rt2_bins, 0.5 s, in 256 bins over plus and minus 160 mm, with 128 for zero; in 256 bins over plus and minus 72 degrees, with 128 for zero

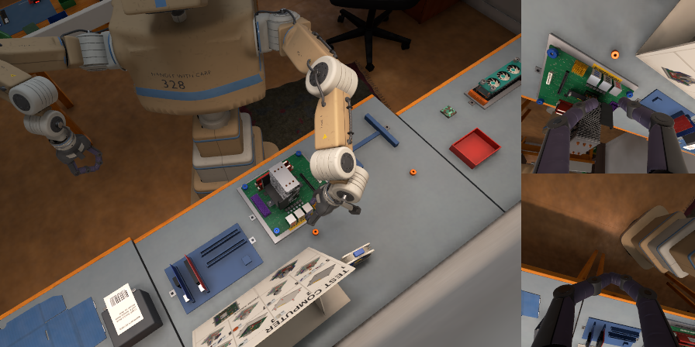R 310 -331 990, 0 0 -100, -71 70 0, 0, tips 0 -3 138, 0 5 144. L 485 309 943, -15 -31 -94, 91 -41 -1, 29, tips 0 24 146, 0 -22 146. Base. Camera 850 221 1866, -47 -5 -88, 6 99 -8

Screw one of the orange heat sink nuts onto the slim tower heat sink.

0 128 128 128 128 128 128 249 128 110 139 128 154 147 146 141 60 128 127 165 192 128 128 128 128 128 128 128 128 128
